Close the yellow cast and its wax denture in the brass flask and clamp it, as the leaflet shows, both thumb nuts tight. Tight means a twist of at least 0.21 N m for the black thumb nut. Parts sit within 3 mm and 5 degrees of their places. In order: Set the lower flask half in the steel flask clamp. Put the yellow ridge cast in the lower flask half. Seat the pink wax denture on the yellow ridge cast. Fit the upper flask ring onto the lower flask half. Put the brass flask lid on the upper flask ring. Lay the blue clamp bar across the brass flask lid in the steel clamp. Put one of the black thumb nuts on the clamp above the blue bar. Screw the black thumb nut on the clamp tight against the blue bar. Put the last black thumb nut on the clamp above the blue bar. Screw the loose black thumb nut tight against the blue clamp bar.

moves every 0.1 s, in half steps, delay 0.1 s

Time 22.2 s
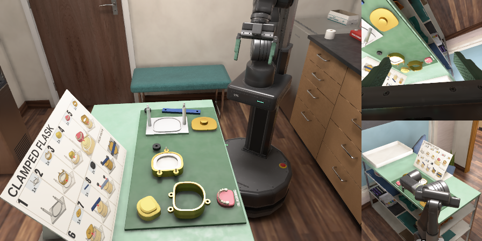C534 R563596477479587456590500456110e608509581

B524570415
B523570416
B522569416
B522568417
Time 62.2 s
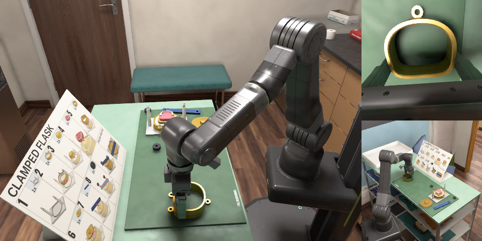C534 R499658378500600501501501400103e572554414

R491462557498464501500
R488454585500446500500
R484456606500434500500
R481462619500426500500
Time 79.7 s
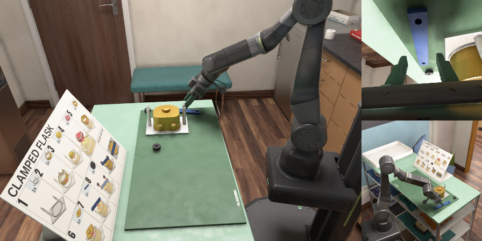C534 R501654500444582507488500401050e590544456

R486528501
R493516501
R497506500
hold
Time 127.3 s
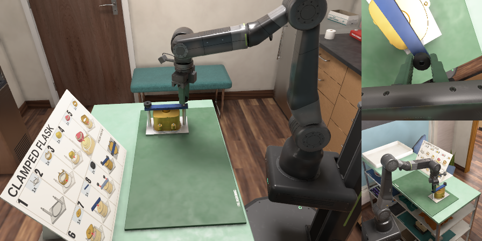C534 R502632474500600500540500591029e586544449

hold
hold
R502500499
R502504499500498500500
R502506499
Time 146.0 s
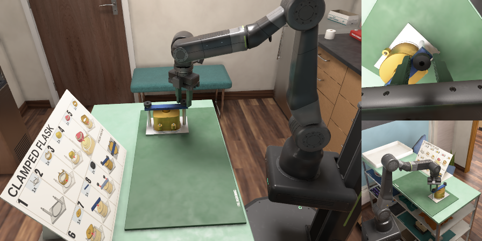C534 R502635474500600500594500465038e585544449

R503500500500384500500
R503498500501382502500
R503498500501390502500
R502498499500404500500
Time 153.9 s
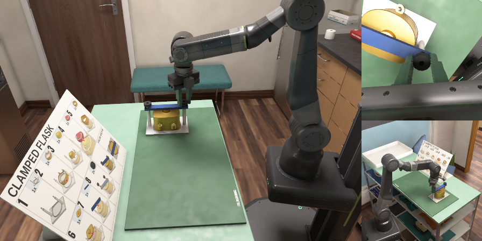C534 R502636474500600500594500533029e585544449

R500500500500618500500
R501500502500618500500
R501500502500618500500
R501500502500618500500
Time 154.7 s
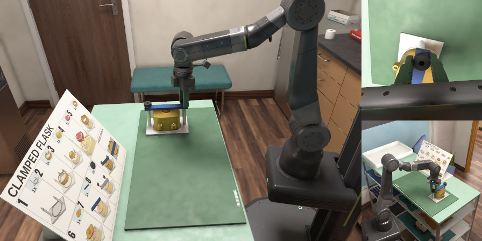C534 R502636474500600500513500401029e585544449

R503500500500618500500
R503500500500618500500
R503500500500618500500
R503500500500618500500
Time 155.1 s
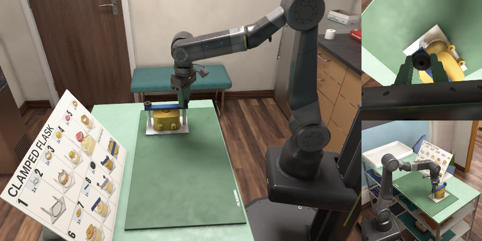C534 R502636474500600500430500428029e585544449

R503500500500618500500
R502500499500618500500
R502500499500618500500
R502500499500618500500
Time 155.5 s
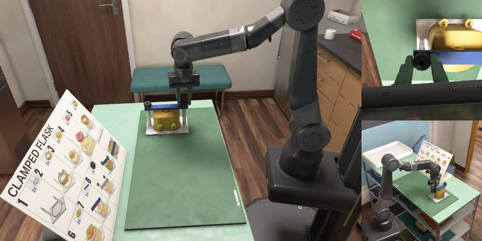C534 R502636474500600500400500509029e585544449

R503500500500606500500
R501500502500584500500
R503500500500554500500
R502500499501526502500
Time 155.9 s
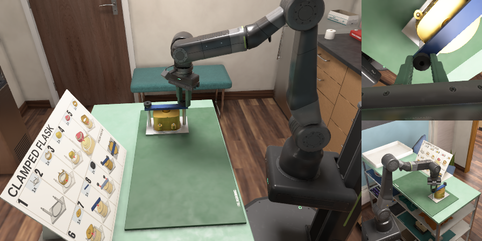C534 R502636474501600500429500571029e585544449

hold
R503500500500504500500
hold
R503500500500504500516
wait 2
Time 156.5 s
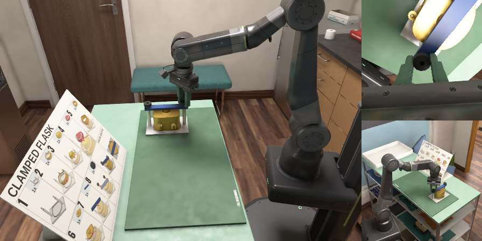C534 R502636474500600500433500575028e585544449

hold
hold
R500498500
R502492499
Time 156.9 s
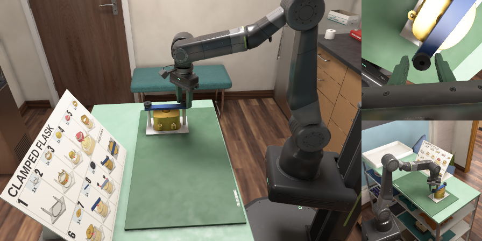C534 R502636474500600500434500576044e585544449

R503482498
R507466489
R514450476
R526436462
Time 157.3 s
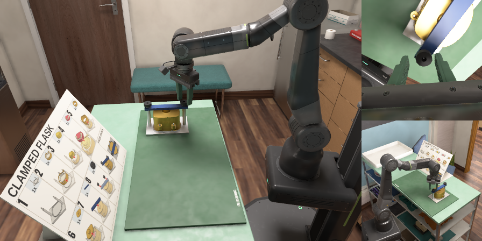C534 R503629471500600500434500576044e589543448

R535428447
R540426441
R540428438
R537436446
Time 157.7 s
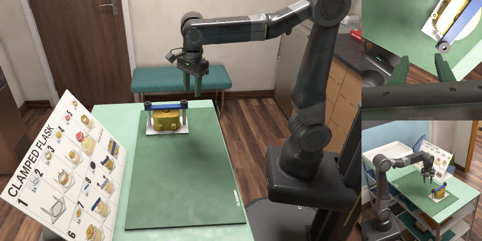C534 R513611458500600501434499576044e602541446

R528450458
R518468474
hold
R502498499
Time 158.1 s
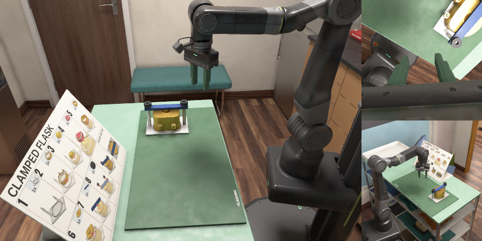C534 R516606453500600501435499576044e608540445

hold
hold
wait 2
R500502500
hold
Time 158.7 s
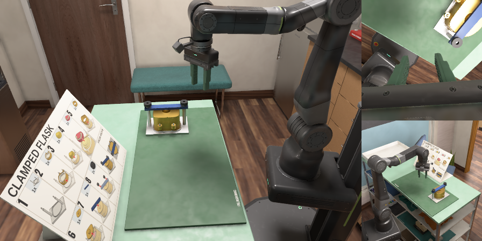C534 R515606453500600500435500576044e607541445

R500500500
hold
hold
hold
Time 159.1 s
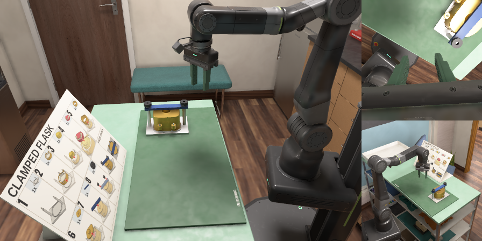C534 R515606453500600500435500576044e607541445

hold
hold
hold
hold
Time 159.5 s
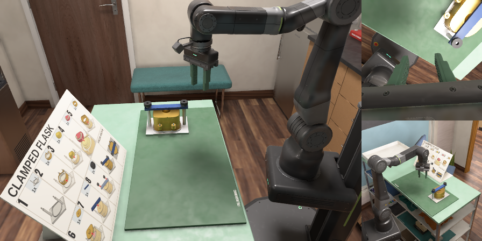C534 R515606453500600500435500576044e607541445

done
